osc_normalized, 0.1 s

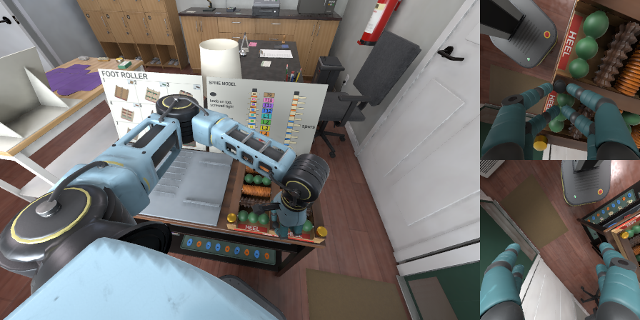R 316 -302 263, 0 0 -100, 16 99 0, 112, tips 19 -66 131, 19 66 131, -19 66 131, -19 -66 131. L 335 42 73, 0 1 -100, 75 66 1, 19, tips 18 17 131, 19 -18 131, -19 -7 127, -19 10 128. Base. Head 33 49. Camera 118 42 548, 55 36 -75, 55 -84 0

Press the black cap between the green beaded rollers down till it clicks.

[0.000, 0.000, 0.000, 0.000, 0.000, 0.000, -1.00, 0.000, 0.000, 0.000, 0.000, 0.000, 0.000, 0.000, 0.000, 0.000, 0.000, 0.000, 0.000, -0.002, 0.002, 0.019, 0.000, 0.000, 0.000, 0.48, 0.000, 0.000, 0.000, 0.000, 0.000, 0.000, 0.000, -0.014, 0.006, 0.000, 0.011, 0.004, 0.000, 0.000, 0.000, 0.000, 0.000]
